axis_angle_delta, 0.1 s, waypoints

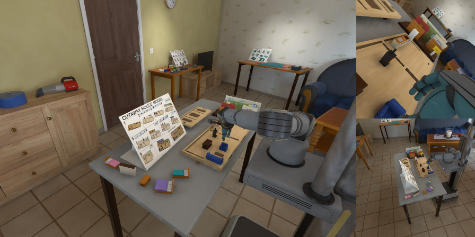R 353 -64 89, 1 -1 -100, 2 -100 1, 34, tips 13 16 104, 20 63 106, 5 63 105. Base. Camera 89 784 637, 51 -73 -46, -81 -58 2

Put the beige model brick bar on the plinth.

position: 0.0 0.0 0.1; rotation: 0.13 0.57 -0.81 0.3; gripper: 1.9; thumb: 0.1 1.3 -0.2; index: -0.1 -0.8 -0.2; middle: 0.0 -0.6 -0.1
base: 0.0 0.0 0.0
